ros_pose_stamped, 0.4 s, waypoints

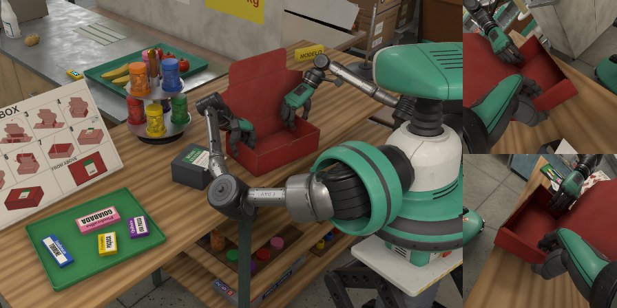R 580 -125 945, -1 0 -100, 1 100 0, 29, tips 15 24 124, 21 68 125, 4 68 125, -12 66 122, -28 68 110. L 558 119 946, 0 -1 -100, 0 100 -1, 32, tips 15 -22 124, 21 -69 125, 4 -68 125, -13 -66 121, -27 -68 109. Base. Camera -465 850 1820, 68 -46 -58, -56 -83 -1
right_pose: {position: {x: 0.5803, y: -0.1250, z: 0.9454}, orientation: {x: -0.004, y: -1.000, z: 0.001, w: 0.004}}
right_gripper: {position: 0.0288}
right_thumb: {thumb_x: 0.0153, thumb_y: 0.0240, thumb_z: 0.1244}
right_index: {index_x: 0.0214, index_y: 0.0679, index_z: 0.1252}
right_middle: {middle_x: 0.0038, middle_y: 0.0677, middle_z: 0.1249}
right_ring: {ring_x: -0.0120, ring_y: 0.0662, ring_z: 0.1217}
right_little: {little_x: -0.0276, little_y: 0.0682, little_z: 0.1096}
left_pose: {position: {x: 0.5582, y: 0.1193, z: 0.9456}, orientation: {x: 0.001, y: -1.000, z: 0.003, w: 0.000}}
left_gripper: {position: 0.0318}
left_thumb: {thumb_x: 0.0154, thumb_y: -0.0217, thumb_z: 0.1242}
left_index: {index_x: 0.0212, index_y: -0.0689, index_z: 0.1251}
left_middle: {middle_x: 0.0039, middle_y: -0.0681, middle_z: 0.1251}
left_ring: {ring_x: -0.0128, ring_y: -0.0660, ring_z: 0.1211}
left_little: {little_x: -0.0265, little_y: -0.0677, little_z: 0.1094}
base: {forward: 0.0000, left: 0.0000, turn_left: 0.000}

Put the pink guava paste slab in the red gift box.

right_pose: {position: {x: 0.5722, y: -0.1252, z: 1.0041}, orientation: {x: -0.004, y: -1.000, z: 0.001, w: 0.004}}
right_gripper: {position: 0.0399}
right_thumb: {thumb_x: 0.0149, thumb_y: 0.0196, thumb_z: 0.1242}
right_index: {index_x: 0.0214, index_y: 0.0740, index_z: 0.1251}
right_middle: {middle_x: 0.0038, middle_y: 0.0740, middle_z: 0.1254}
right_ring: {ring_x: -0.0120, ring_y: 0.0742, ring_z: 0.1217}
right_little: {little_x: -0.0276, little_y: 0.0762, little_z: 0.1096}
left_pose: {position: {x: 0.5583, y: 0.1191, z: 1.0043}, orientation: {x: 0.001, y: -1.000, z: 0.002, w: 0.001}}
left_gripper: {position: 0.0394}
left_thumb: {thumb_x: 0.0154, thumb_y: -0.0197, thumb_z: 0.1242}
left_index: {index_x: 0.0211, index_y: -0.0746, index_z: 0.1248}
left_middle: {middle_x: 0.0039, middle_y: -0.0742, middle_z: 0.1255}
left_ring: {ring_x: -0.0128, ring_y: -0.0750, ring_z: 0.1211}
left_little: {little_x: -0.0275, little_y: -0.0767, little_z: 0.1094}
base: {forward: 0.0000, left: 0.0001, turn_left: 0.000}
